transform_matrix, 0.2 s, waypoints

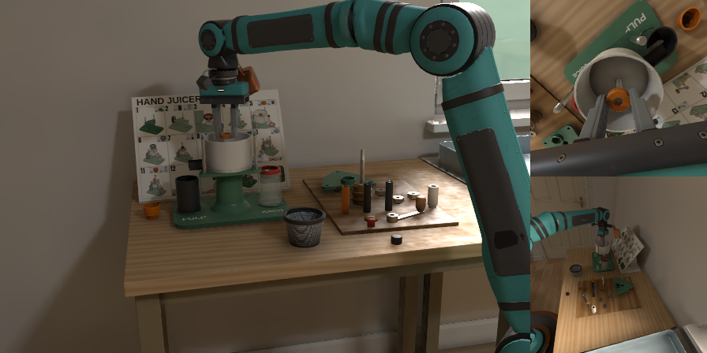R 676 439 208, 0 -1 -100, 51 86 -1, 30. Camera -672 712 505, 92 -25 -29, -27 -96 -3
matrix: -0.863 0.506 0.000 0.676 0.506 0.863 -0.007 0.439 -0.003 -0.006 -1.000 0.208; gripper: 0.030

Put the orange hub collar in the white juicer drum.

matrix: -0.863 0.506 -0.001 0.675 0.506 0.862 -0.007 0.439 -0.003 -0.007 -1.000 0.182; gripper: 0.022
